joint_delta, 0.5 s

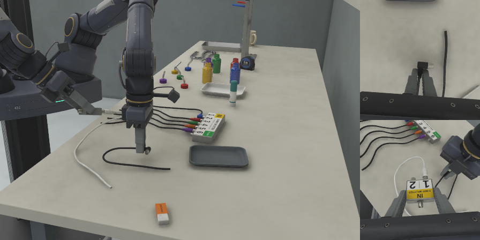R joints -16 40 -2 108 55 23 45, 480 36 125, 21 66 -72, 95 3 30, 54. L joints 3 61 19 67 138 -61 79, 605 136 37, 2 -1 -100, 76 -65 2, 9. Torso joints 508. Camera 1427 -300 483, -77 52 -37, 56 83 2

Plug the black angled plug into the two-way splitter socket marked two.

R481544464403460549544491 L614350552655503554283491
